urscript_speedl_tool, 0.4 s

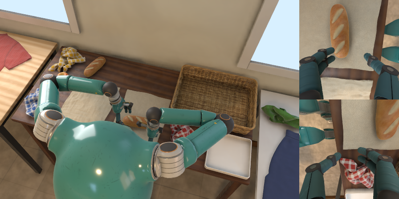R 32 1196 603, -1 100 0, 27 1 96, 40, tips 0 -28 144, 12 29 146, -12 29 146. L -115 1198 736, 25 97 -7, -29 0 -96, 73, tips 0 46 146, 12 -43 147, -12 -43 146. Base. Camera 2050, 1 81 58, 100 -2 0

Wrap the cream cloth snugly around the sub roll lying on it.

speedl(in_tool([0.001, -0.005, 0.044, 0.00, 0.00, 0.00]), a=5) # right
rq_move(179) # right
set_thumb([0.000, -0.009, 0.005]) # right
set_index([0.000, 0.003, 0.003]) # right
set_middle([0.000, 0.003, 0.003]) # right
speedl(in_tool([-0.125, 0.154, -0.013, -0.01, -0.42, 0.00]), a=5) # left
rq_move(114) # left
set_thumb([0.000, -0.006, 0.000]) # left
set_index([0.000, -0.003, 0.000]) # left
set_middle([0.000, -0.001, -0.001]) # left
set_base([0.000, 0.000, 0.000])
